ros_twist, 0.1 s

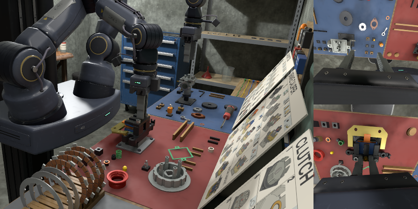R 363 -38 106, 0 -2 -100, -17 99 -2, 15. L 380 332 223, 0 0 -100, 0 -100 0, 60. Base. Camera 687 -714 411, -36 87 -34, 91 40 8

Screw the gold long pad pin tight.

right_twist: {linear: {x: 0.001, y: -0.005, z: -0.001}, angular: {x: 0.00, y: -0.02, z: -0.03}}
right_gripper: {position: 0.026}
left_twist: {linear: {x: 0.000, y: 0.000, z: 0.000}, angular: {x: 0.00, y: 0.00, z: 0.00}}
left_gripper: {position: 0.060}
cmd_vel: {linear: {x: 0.000, y: 0.000}, angular: {z: 0.00}}
